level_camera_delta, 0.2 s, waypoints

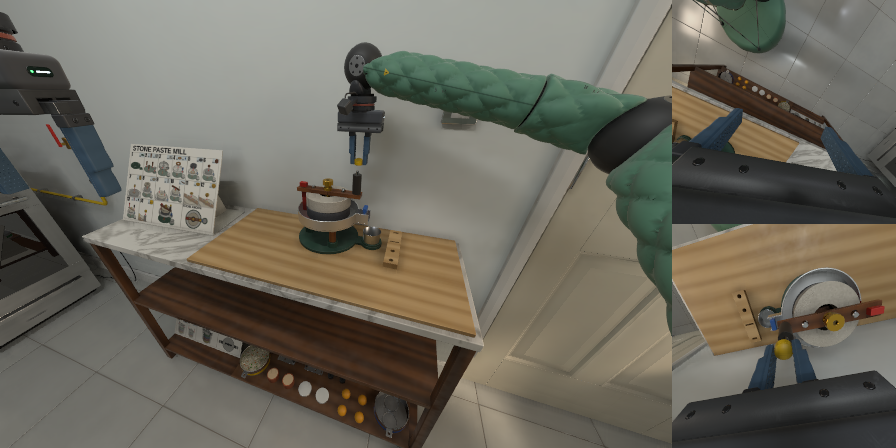R 63 162 618, 0 100 -1, -95 1 31, 23. L -323 93 247, 0 100 0, -100 0 6, 110. Camera 446, 0 51 86, 100 0 0

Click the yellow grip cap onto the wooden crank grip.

R499508503501500500477 L500500500500500500500
